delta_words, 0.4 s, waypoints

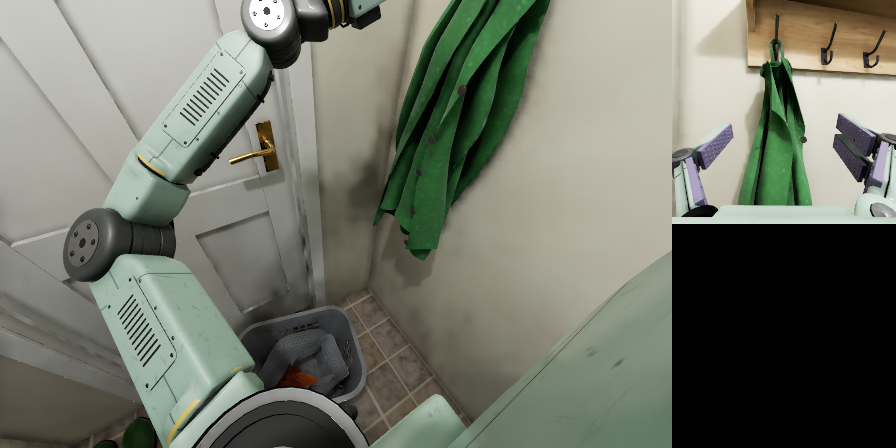R 131 -56 486, 87 -38 31, 34 2 -94, 117. Head -30 44. Camera 1329, 0 69 72, 100 0 0

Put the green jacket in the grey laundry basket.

R right 19 up 57 away 12 tipaway 1 ccw 3 tipright 6
